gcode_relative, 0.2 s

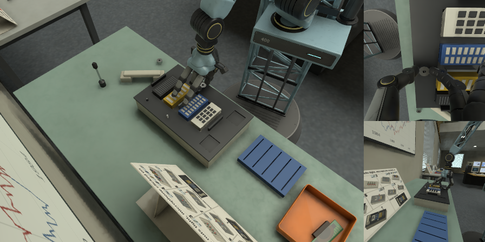R 476 -195 103, 1 0 -100, 96 -30 1, 22, tips 0 -24 177, 30 127 155, 0 21 178, -30 126 155. Base. Camera 1115 102 899, -46 -30 -84, -50 87 -3

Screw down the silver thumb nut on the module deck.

G91 G1 X-0.7 Y-0.4 Z-0.1 A0.2 B0.2 C-20.9 S7.6
M100 (thumb) 0.0 -2.9 -0.2
M100 (middle) 0.0 12.7 6.0
